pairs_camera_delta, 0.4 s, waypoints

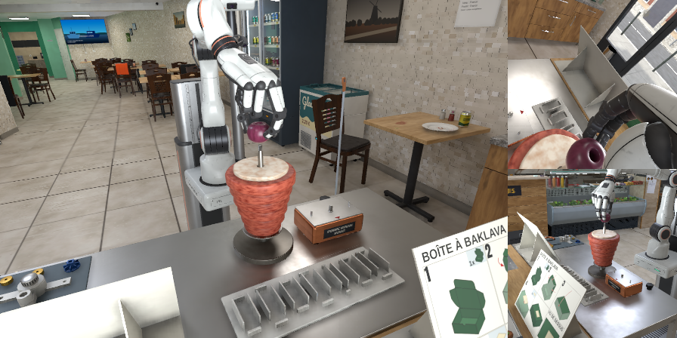R 13 -103 753, 3 92 39, 78 22 -59, 54, tips 22 27 177, 34 102 178, 9 101 177, -14 61 80, -31 59 72. Camera 571, -4 -91 -40

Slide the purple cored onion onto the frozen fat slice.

position x=+2 y=+14 z=+9 rotation rx=-2.3 ry=-0.4 rz=+1.0 grip=-15 thumb thumb_x=+1 thumb_y=+17 thumb_z=-3 index index_x=-1 index_y=-8 index_z=-1 middle middle_x=+1 middle_y=-8 middle_z=-2 ring ring_x=-1 ring_y=+0 ring_z=-1 little little_x=+1 little_y=+0 little_z=+0
